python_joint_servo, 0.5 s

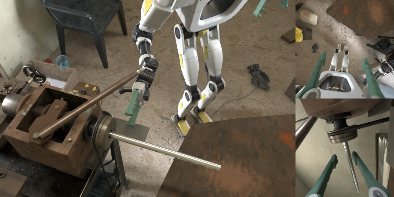R joints -7 13 28 119 20 -12 112, 428 -688 1101, 76 -64 10, 12 -1 -99, 52. L joints 163 3 -97 104 -69 51 -162, 354 -17 1349, 0 0 -100, 0 -100 0, 124. Torso joints 531. Camera 1008 -881 2025, -55 26 -80, 44 90 -1
right.servo_j([-0.118, 0.235, 0.483, 2.086, 0.352, -0.218, 1.954])
right.gripper.move(0.052)
left.servo_j([2.842, 0.044, -1.687, 1.813, -1.209, 0.882, -2.830])
left.gripper.move(0.124)
torso.move(0.531)

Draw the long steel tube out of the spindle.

right.servo_j([0.108, 0.324, 0.475, 1.933, 0.370, -0.417, 1.832])
left.servo_j([2.842, 0.045, -1.686, 1.815, -1.209, 0.882, -2.828])
